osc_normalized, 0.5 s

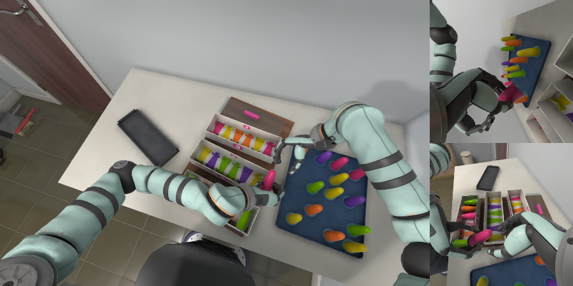R 454 -135 228, -66 7 -74, 56 71 -43, 38, tips 13 14 105, 18 65 106, 3 65 105. L 399 -110 181, 70 -8 -71, 7 100 -4, 23, tips 13 -21 104, 17 -56 105, 4 -56 105. Base. Camera 237 -29 760, 39 17 -91, 31 -95 -5

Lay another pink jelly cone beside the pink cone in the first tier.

[-0.230, -0.526, -0.232, 0.055, -0.416, 0.256, 0.06, 0.000, 0.000, 0.000, 0.000, 0.000, 0.000, 0.000, 0.000, 0.000, -0.203, 0.304, -0.176, 0.244, 0.477, 0.014, 0.80, 0.000, 0.000, 0.000, 0.000, 0.000, 0.000, 0.000, 0.000, 0.000, 0.000, 0.000, 0.000]
